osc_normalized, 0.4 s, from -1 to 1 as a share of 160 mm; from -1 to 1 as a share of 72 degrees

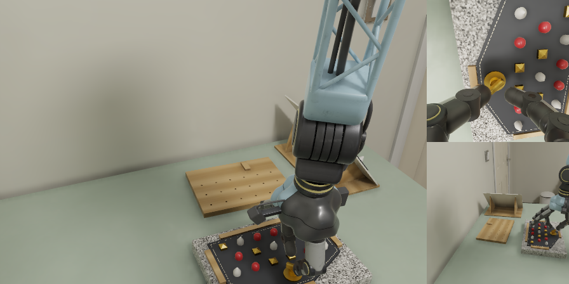R 548 -142 89, 12 -5 -99, 93 -33 13, 16, tips 0 -21 176, 30 111 168, 0 18 178, -30 111 167. Camera 204 274 640, 71 -49 -52, -57 -82 0

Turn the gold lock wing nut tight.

[0.000, -0.004, -0.001, -0.004, 0.002, 0.573, 0.77, 0.000, 0.000, 0.000, 0.000, 0.050, -0.043, 0.000, 0.000, 0.000, 0.000, 0.048, -0.033]
